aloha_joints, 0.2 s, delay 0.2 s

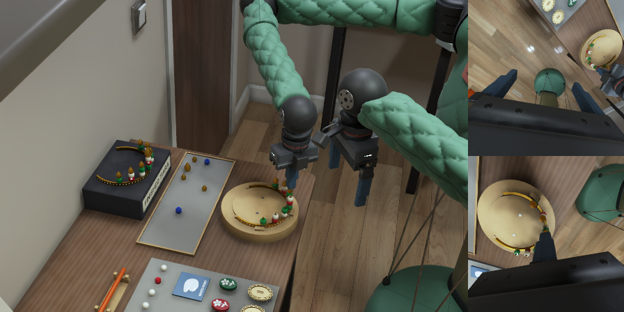R joints 83 38 -94 122 -99 86 -9, 603 -52 902, 0 0 -100, -100 -8 0, 0. L joints 99 55 -85 126 -79 97 -108, 606 207 1121, 0 0 -100, 0 -100 0, 110. Torso joints 662. Base. Camera 1145 1067 1948, -26 -74 -62, -95 31 3
[1.726, 0.957, -1.487, 2.192, -1.380, 1.689, -1.892, 1.00, 1.457, 0.662, -1.647, 2.137, -1.735, 1.494, -0.161, 0.00, 0.662, 0.000, 0.000, 0.000]

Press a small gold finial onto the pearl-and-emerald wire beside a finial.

[1.727, 0.956, -1.486, 2.189, -1.378, 1.690, -1.893, 1.00, 1.455, 0.662, -1.646, 2.135, -1.730, 1.496, -0.163, 0.00, 0.660, 0.000, 0.000, 0.000]
